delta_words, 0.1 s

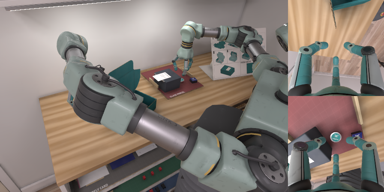R 245 560 970, 0 100 0, 88 0 -47, 61, tips 0 -39 146, 33 19 146, -33 19 146. L -216 481 559, 3 100 -2, 96 -3 -27, 48, tips 0 32 146, 28 -16 147, -27 -16 147. Base. Camera 650, 2 62 79, 100 -3 0

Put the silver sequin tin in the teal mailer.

R down 33 near 1 close 1t500500500i501501500m500500500 L right 0 open 1i500500501m500500500 B500500500
